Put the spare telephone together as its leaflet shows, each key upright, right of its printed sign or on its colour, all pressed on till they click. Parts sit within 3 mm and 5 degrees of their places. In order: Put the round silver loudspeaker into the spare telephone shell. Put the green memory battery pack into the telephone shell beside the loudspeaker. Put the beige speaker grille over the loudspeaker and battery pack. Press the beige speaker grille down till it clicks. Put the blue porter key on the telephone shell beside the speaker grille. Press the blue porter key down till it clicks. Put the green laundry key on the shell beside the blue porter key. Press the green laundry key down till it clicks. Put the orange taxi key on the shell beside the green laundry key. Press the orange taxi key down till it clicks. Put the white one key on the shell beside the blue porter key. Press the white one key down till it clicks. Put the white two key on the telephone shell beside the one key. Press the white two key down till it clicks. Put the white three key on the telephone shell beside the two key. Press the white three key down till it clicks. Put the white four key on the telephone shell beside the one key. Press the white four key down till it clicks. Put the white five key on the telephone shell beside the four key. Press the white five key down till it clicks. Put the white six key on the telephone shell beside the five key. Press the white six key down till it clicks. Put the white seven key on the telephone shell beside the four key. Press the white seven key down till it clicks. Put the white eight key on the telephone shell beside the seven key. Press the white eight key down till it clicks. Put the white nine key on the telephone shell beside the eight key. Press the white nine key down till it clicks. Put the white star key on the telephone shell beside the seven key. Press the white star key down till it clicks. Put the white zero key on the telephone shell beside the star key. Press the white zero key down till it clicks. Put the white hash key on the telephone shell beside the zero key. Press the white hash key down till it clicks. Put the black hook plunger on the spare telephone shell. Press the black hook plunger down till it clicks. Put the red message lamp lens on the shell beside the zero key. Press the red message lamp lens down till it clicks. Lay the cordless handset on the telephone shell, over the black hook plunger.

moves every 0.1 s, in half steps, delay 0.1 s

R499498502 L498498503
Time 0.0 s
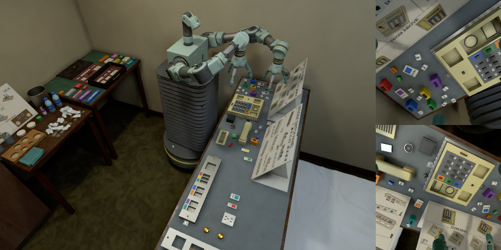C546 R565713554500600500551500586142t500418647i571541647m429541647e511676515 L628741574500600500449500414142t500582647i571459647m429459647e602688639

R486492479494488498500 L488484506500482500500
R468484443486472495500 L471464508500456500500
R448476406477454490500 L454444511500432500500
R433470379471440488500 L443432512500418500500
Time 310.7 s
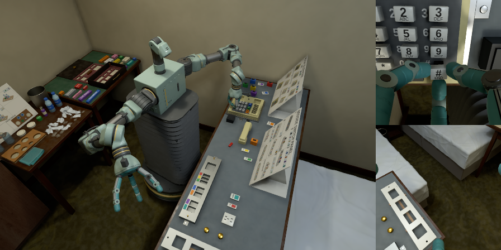C546 R449686348538549421411544485142t500418647i571541647m429541647e382700427 L567779567500600500509500400014t500518647i515491647m491496643e567717637

L500514503500506500500
L500512503
L499512502
L499508502
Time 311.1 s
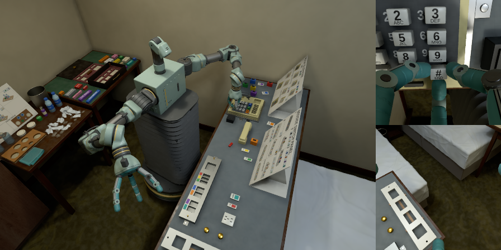C546 R449686348538549421411544485142t500418647i571541647m429541647e382700427 L568782567500600500504500400014t500518647i515491647m491496643e567719637

hold
hold
hold
Lt500494498i495507497m501500500
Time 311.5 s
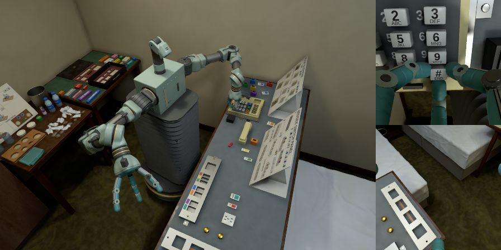C546 R449686348538549421411544485142t500418647i571541647m429541647e382700427 L567783567500600500504500400014t500518647i515491647m491496643e567719637

Lt500498499i498503499
Lt500501500i501500500m499500500
L500498503t500502500i502499500m498499500
Lt500503500i503498500m497498500
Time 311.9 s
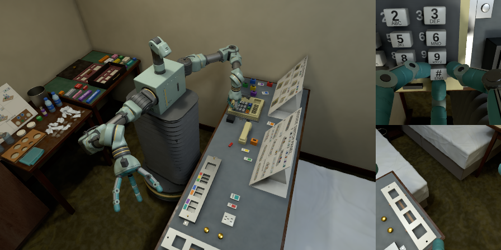C546 R449686348538549421411544485142t500418647i571541647m429541647e382700427 L567783567500600500504500400016t500520647i515491646m490495643e567719637

Li504498500m497498500
Lt500502500
Li505498501
L499496502i505497502
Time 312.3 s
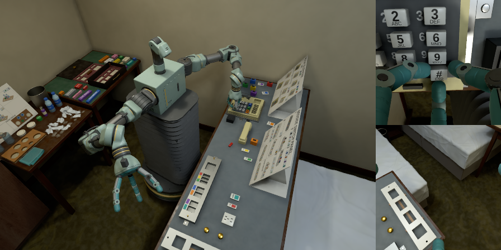C546 R449686348538549421411544485142t500418647i571541647m429541647e382700427 L568783567500600500504500400021t500522647i517490645m488493643e567719637

L499484502i505497502
L499472502
L499474504
Li499500500m497498502
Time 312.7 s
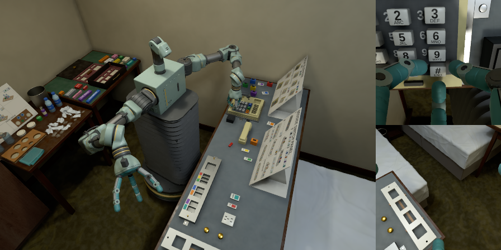C546 R449686348538549421411544485142t500418647i571541647m429541647e382700427 L568780567500600500505500400025t500523647i521488647m487493643e567718637

Lm495497502
L499496502i498501499m495497502
Lm496497502
hold
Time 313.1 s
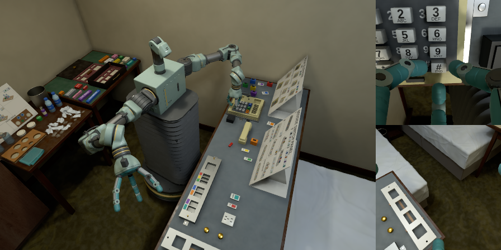C546 R449686348538549421411544485142t500418647i571541647m429541647e382700427 L567779567500600500505500400027t500523647i519488646m482490646e567717637

hold
L502498501t500495499i497502500m503501500
L503498500t500494499i496503500m504502500
L506498499t500494500
L506498499t500496500i496503500m504503500
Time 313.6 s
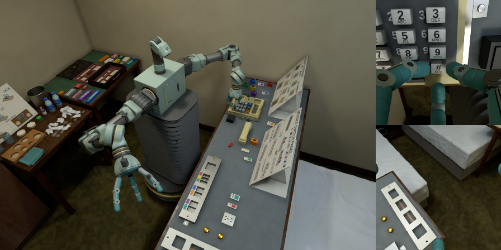C546 R449686348538549421411544485142t500418647i571541647m429541647e382700427 L568779567500600500505500400021t500518646i516490646m484491646e567717637

L506498499t500496500i496502500m504503500
L504500498t500495500i496502500m504503500
L503504500t500495500i496502500m504502500
L500508500t500495500i496502500m504502500
